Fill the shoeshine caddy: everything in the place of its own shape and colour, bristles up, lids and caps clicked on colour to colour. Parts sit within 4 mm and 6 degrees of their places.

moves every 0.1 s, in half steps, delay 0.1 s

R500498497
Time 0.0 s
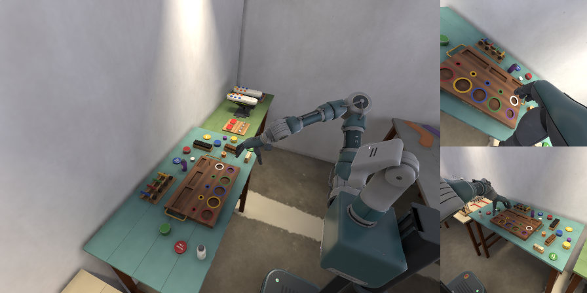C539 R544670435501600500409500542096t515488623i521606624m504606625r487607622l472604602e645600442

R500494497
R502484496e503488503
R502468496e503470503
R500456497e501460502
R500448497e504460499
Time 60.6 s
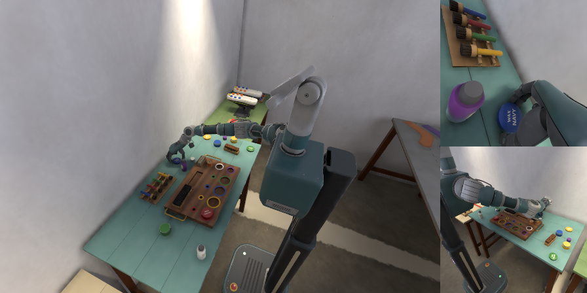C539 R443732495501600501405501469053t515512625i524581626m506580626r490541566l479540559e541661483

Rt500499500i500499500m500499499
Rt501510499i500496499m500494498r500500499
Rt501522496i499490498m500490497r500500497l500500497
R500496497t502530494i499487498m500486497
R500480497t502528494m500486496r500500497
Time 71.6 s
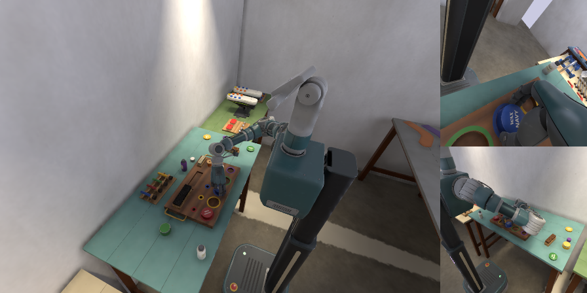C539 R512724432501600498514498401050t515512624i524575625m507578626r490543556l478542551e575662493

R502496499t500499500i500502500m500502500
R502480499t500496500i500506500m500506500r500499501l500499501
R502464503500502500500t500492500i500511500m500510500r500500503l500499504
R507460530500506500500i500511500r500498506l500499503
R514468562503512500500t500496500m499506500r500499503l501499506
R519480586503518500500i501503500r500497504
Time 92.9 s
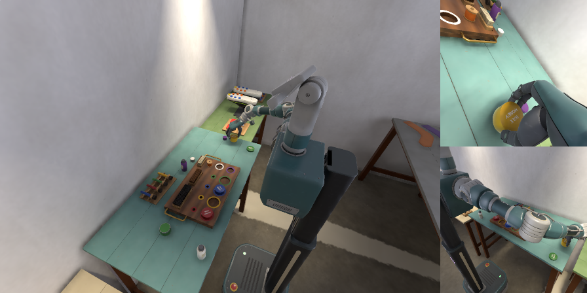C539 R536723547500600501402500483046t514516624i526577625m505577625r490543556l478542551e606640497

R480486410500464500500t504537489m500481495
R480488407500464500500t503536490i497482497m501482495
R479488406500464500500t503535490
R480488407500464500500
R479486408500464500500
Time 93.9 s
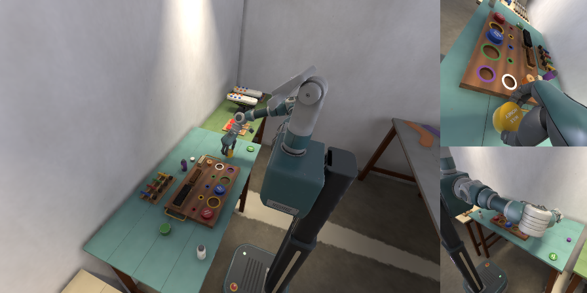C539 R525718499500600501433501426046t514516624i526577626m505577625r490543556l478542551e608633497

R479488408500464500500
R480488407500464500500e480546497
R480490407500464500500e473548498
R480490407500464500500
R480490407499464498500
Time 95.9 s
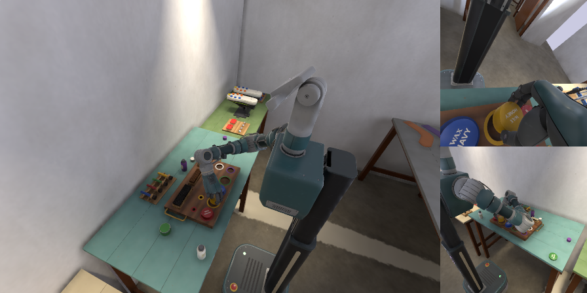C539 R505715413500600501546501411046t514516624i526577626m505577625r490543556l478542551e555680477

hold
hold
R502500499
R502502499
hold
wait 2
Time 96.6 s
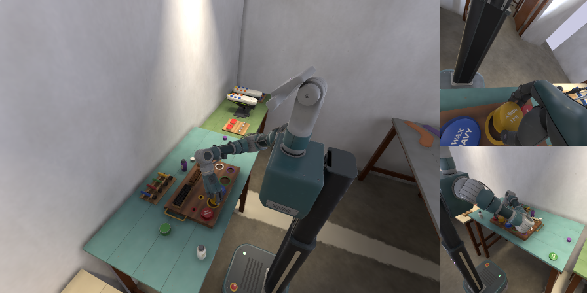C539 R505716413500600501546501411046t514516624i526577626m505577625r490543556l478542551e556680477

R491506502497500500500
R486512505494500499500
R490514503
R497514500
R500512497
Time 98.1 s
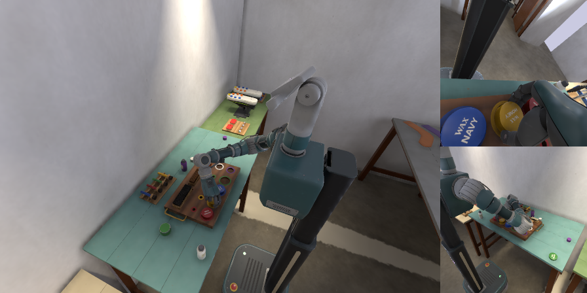C539 R503724414501600498546498411046t514516624i526577626m505577625r490543556l478542551e557682475

Rt501509499i499496499m500495499
Rt500499500i500501500m500501500
Rt500499500i500501500
Rt500499500i500502500m500502500
R500498497t500499500i500502500m500502500
R500494497500498500500t500494500i500505500m500506500r500499501l500499501
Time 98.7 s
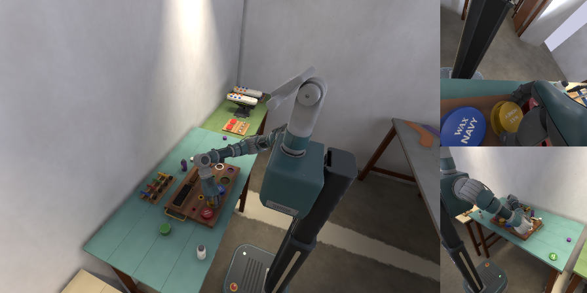C539 R503724414501600498546498411051t515513624i526579626m505579625r490543556l478542551e557682475

R500478497t500490500i499510500m501511500r500500503l500498504
R500458503500502500500r500499504l500499503
R490444527501514502500t500495500m501505500r500497504l501499506
R478440554501526502500i499501500r500498506l501499504
R466456578500534500500t501500500r500500504l501499504
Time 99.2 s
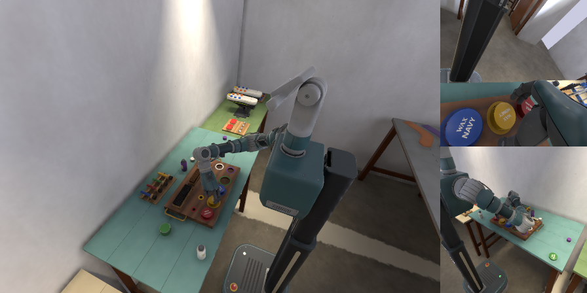C539 R501715418500600498540499409071t514504625i525589626m506590625r490541561l478540556e556679478

R460476593502538499500r500501503
R457486600502538499500r500500502
R456490598500538500500t500501500l500500501
R456492598500538500500
R457494600503538500500r500500501
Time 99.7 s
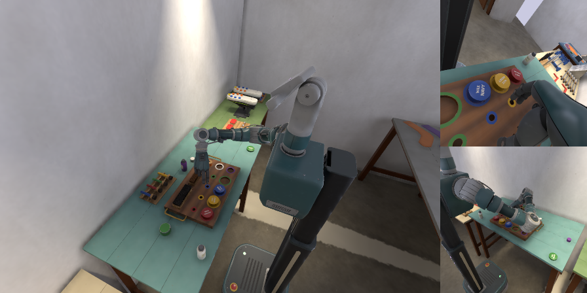C539 R489709444500600498506498400071t515504624i524589626m506590625r490540565l479539559e562672486

R457492600503538500500
R458492597503538500500
R458492597502538499500
R456494598503538500500
R456498598503538500500
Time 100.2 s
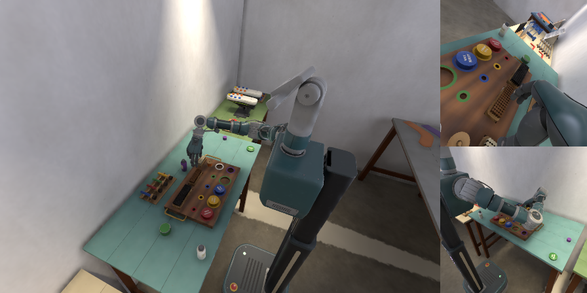C539 R477707472500600499470499405070t515504624i524589626m506590625r490540566l478539560e561667489

R459508596503536500500
R464532585501536502500
R470558570503538500500
R480570543503534500500
R490566517503526500500
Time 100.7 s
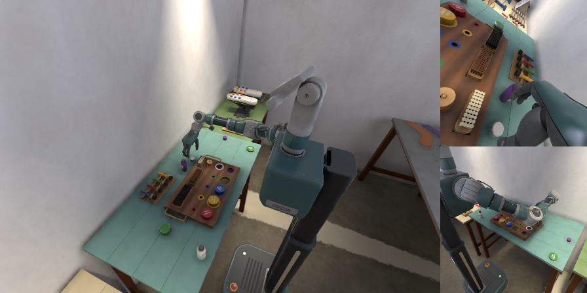C539 R467716495501600500439500421070t515504624i524589626m506590625r490540566l478539560e555665488

R498540501e501508494
hold
R502498499
R502500496500500500500
R502502496t500502500i500499500m501497500
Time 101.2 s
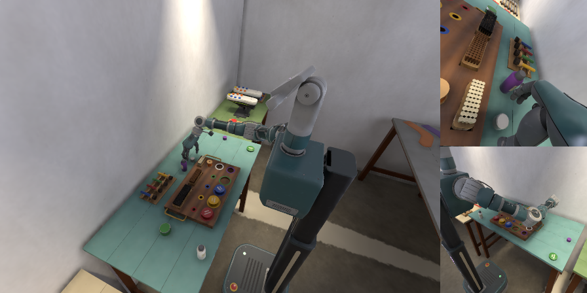C539 R467723497500600501433501426070t515504624i524589626m506590625r490540566l478539560e555667486

R505514496t500508500i500493500m501492500
R507526500501502502500t500512500i500489500m500488500
R507534500t500511500i500489500m500490500
R503532498t500503500i500496500m500495500
R502518496t500503500i500497500m500497500
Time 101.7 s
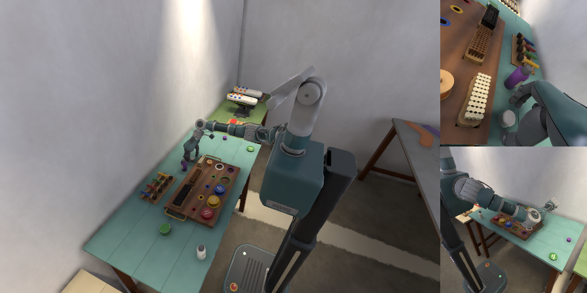C539 R468729497500600500432500427048t515516625i524578626m506578625r490540566l478539560e556669485

Ri500497499m500497499
Rt501513498i499492499m500493498r500500498l501500498
R500498497t500501500i500499500m500499500r500499500l501500500
Rt500501500i500499500m500499501r500500501
Rt499502500i500495500m500495501r500500501l500500501
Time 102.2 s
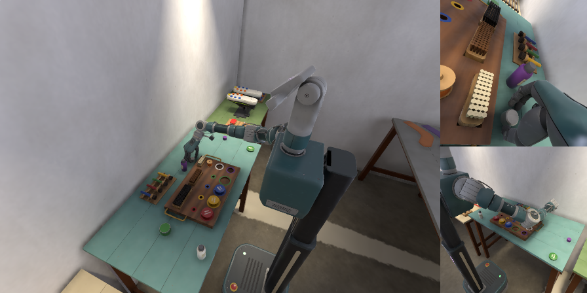C539 R468731497500600501432500427037t516522624i524573625m506573625r490540565l479539559e555670485

Rt500510500i500488500m500489500
Rt500502500i500499500m500499500
Rt501510498i500497499m500496498r500500498l500500498
Rt501519495i499493498m499492497r500500497
R502494499t502526492i498487497m499487496r500500497l501500497
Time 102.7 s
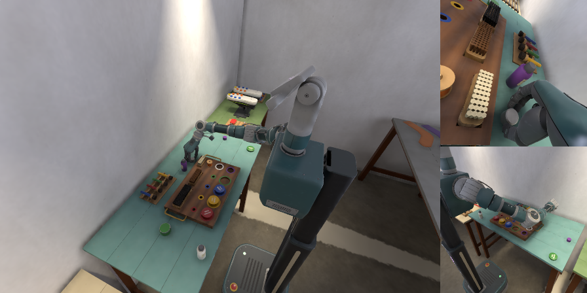C539 R468731497500600501432500427025t516528624i524568625m506568625r490540565l479539559e555670485

R502478496t502522493r500500497l501501497
R502456493t502522492i498488496m500487495r500500497
R504432479500498500500r500500497l501501498
R507420460500496500500r500500497l500500498
R512426436500496500500t501522492i499489497l500500498
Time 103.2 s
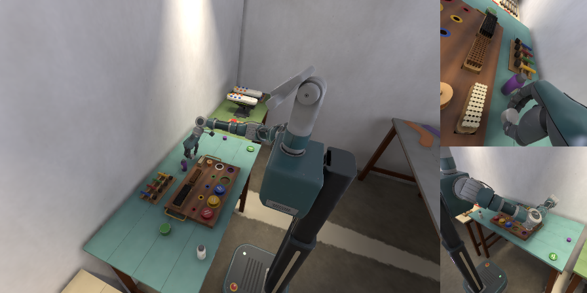C539 R468720494500600501433500426021t516530624i523566625m506566625r490540561l479540555e558668487

R515438416500496500500r500501497l500500498
R515452404
R517462400499496498500l500501498
R518472397499496498500e514502502
R516476395500496500500r499501499
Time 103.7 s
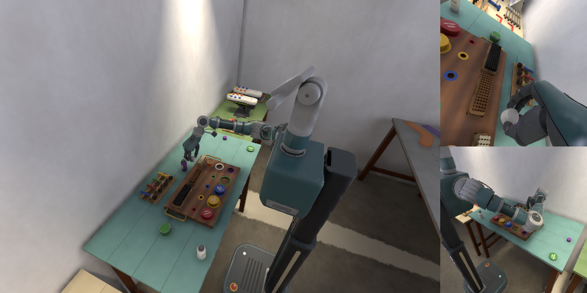C539 R472706471500600501435501424021t516530624i524566625m506566625r490541557l479541552e565667489

R518482394
R518484394499496498500
R517488392499496498500r500501499l500501499
R517488392500496500500
R517492392498496501500
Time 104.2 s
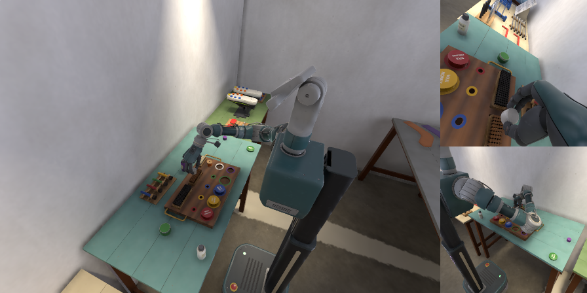C539 R476702442500600501438501422021t516530624i524566625m506566625r490542556l478542551e565670487

R517492392498496501500
R518494394500496500500
R518494394500496500500
R517494392
R518496391499496498500
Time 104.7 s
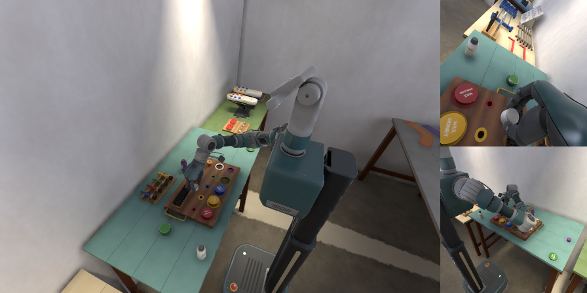C539 R481700414500600501441501420021t516530624i524566625m506566625r490542556l478542551e557676480

R518498391
R517498392500496500500
R517498392
R520500393500496500500
R520502393500496500500
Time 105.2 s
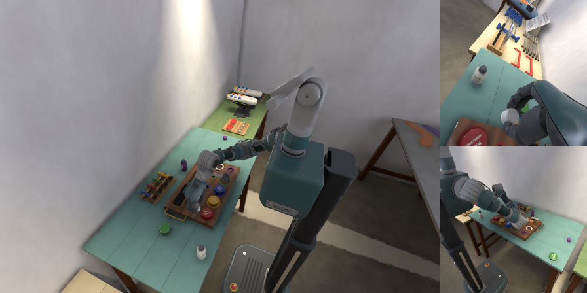C539 R485700385500600501443501418021t516530624i524566625m506566625r490542556l478542551e544684466

R517504392500496500500
R517508392500496500500
R518512397
R515520416500498500500
R510524440
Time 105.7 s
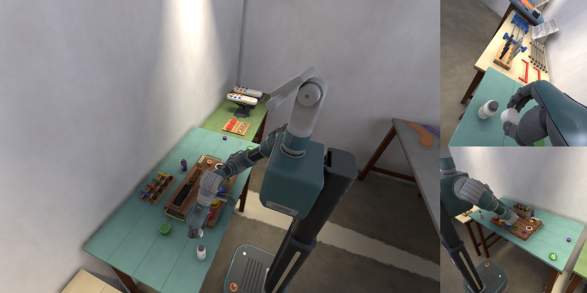C539 R490702357500600501446501416021t516530624i524566625m506566625r490542556l478542551e533689446

R506516468498498501500
hold
hold
hold
R502500499
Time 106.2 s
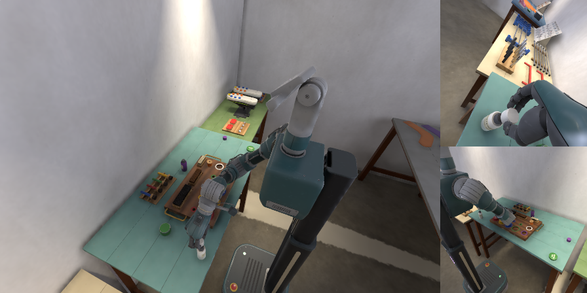C539 R491705352500600501447500415021t516530624i524566625m506566625r490542556l478542551e533691440

hold
R504506495
R507514492498500501500
R507518492497500502500t500522493i498488497r500501500
R504516495
R502516496
